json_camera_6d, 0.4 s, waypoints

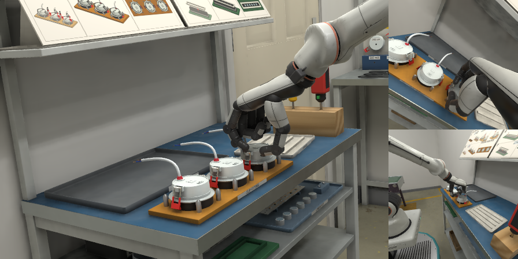R 135 56 1176, -4 96 26, -84 -18 51, 11, tips 24 43 155, 25 90 156, 9 61 105, -14 57 94, -30 55 84. Base. Camera 372, -9 -97 -22
{"arm": {"position": [0.135, 0.056, 1.176], "rotation": [-0.538, 0.202, -0.818, -0.842, -0.177, 0.510], "gripper": 0.011, "thumb": [0.024, 0.043, 0.155], "index": [0.025, 0.090, 0.156], "middle": [0.009, 0.061, 0.105], "ring": [-0.014, 0.057, 0.094], "little": [-0.030, 0.055, 0.084]}, "base": [0.000, 0.000, 0.000]}

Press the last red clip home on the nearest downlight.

{"arm": {"position": [0.134, 0.052, 1.175], "rotation": [-0.545, 0.204, -0.813, -0.838, -0.170, 0.519], "gripper": 0.012, "thumb": [0.025, 0.043, 0.155], "index": [0.024, 0.090, 0.156], "middle": [0.009, 0.061, 0.105], "ring": [-0.014, 0.057, 0.093], "little": [-0.031, 0.056, 0.084]}, "base": [0.000, 0.000, 0.000]}
